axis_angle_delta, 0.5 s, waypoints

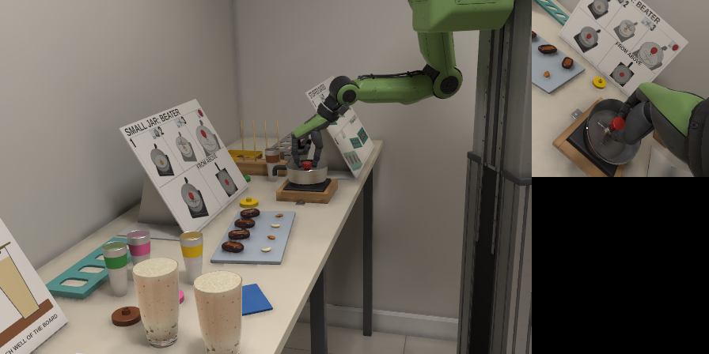R 351 -246 93, 0 0 -100, 97 -24 0, 13, tips 12 26 125, 16 65 126, 6 44 73, -10 41 65. Base. Camera 621 1272 510, -10 -95 -28, -99 11 -5

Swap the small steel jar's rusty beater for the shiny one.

position: 0.0 0.0 0.0; rotation: 0.66 0.75 -0.04 0.1; gripper: 2.0; thumb: -0.4 -0.4 0.0; index: 0.6 0.4 0.0; middle: 0.0 0.0 -0.1; ring: 0.0 0.0 -0.1
